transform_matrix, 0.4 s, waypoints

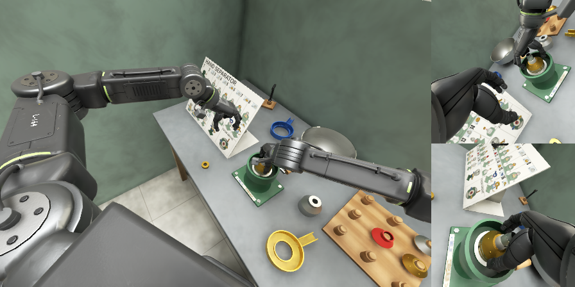R 497 42 902, -2 2 -100, 92 39 -2, 59, tips 13 4 104, 20 75 105, 5 75 105, -9 34 50, -18 34 45. L 502 198 1000, 0 0 -100, -64 77 0, 46, tips 12 -10 105, 20 -68 105, 5 -69 105, -8 -34 55, -18 -33 50. Base. Head 28 50. Camera 122 37 1416, 56 30 -77, 47 -88 0
right matrix: -0.386 0.922 -0.025 0.497 0.922 0.386 0.019 0.042 0.027 -0.015 -1.000 0.902; gripper: 0.059; thumb: 0.013 0.004 0.104; index: 0.020 0.075 0.105; middle: 0.005 0.075 0.105; ring: -0.009 0.034 0.050; little: -0.018 0.034 0.045
left matrix: -0.765 -0.644 0.000 0.502 -0.644 0.765 -0.004 0.198 0.002 -0.003 -1.000 1.000; gripper: 0.046; thumb: 0.012 -0.010 0.105; index: 0.020 -0.068 0.105; middle: 0.005 -0.069 0.105; ring: -0.008 -0.034 0.055; little: -0.018 -0.033 0.050
base: 0.000 0.000 0.000
head: 0.486 0.880

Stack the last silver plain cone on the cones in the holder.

right matrix: -0.382 0.924 -0.022 0.497 0.924 0.382 0.015 0.031 0.022 -0.015 -1.000 0.964; gripper: 0.070; thumb: 0.013 -0.002 0.104; index: 0.020 0.080 0.105; middle: 0.005 0.080 0.105; ring: -0.009 0.034 0.053; little: -0.018 0.033 0.048
left matrix: -0.765 -0.644 0.000 0.502 -0.644 0.765 -0.003 0.198 0.001 -0.002 -1.000 1.000; index: 0.020 -0.069 0.105; little: -0.017 -0.033 0.050
